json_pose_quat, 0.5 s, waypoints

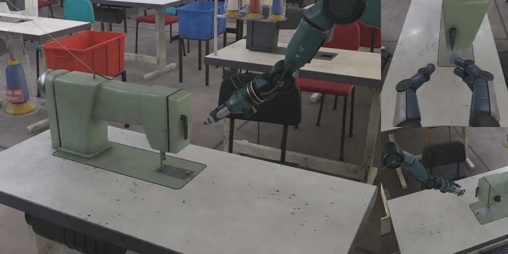R 642 133 211, 80 7 -60, 6 -100 -4, 30, tips 0 -22 122, 10 22 123, -10 22 123. Camera 90 1220 685, 46 -80 -38, -87 -49 -1
{"arm": {"position": [0.642, 0.133, 0.211], "rotation": [0.031, -0.894, -0.020, -0.447], "gripper": 0.030, "thumb": [0.000, -0.022, 0.122], "index": [0.010, 0.022, 0.123], "middle": [-0.010, 0.022, 0.123]}}

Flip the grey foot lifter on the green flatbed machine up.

{"arm": {"position": [0.678, 0.118, 0.198], "rotation": [-0.033, -0.912, 0.076, -0.402], "thumb": [0.000, -0.023, 0.123]}}
